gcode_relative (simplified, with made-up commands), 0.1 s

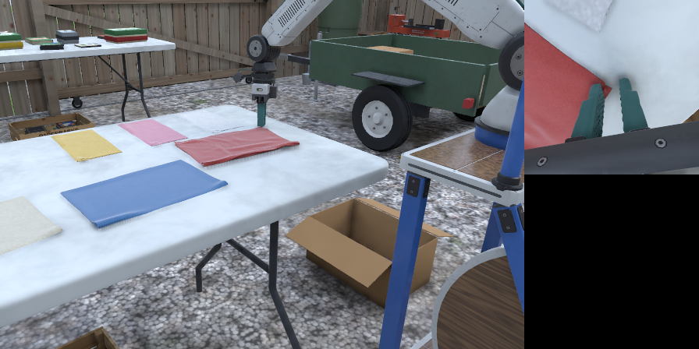R 888 203 759, -7 7 -99, 67 -74 -10, 18. Camera -160 1045 1159, 71 -58 -40, -62 -78 2

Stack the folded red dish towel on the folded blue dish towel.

G91 G1 X2.4 Y-4.2 Z-0.6 A-0.7 B-0.6 C0.0 S18.3
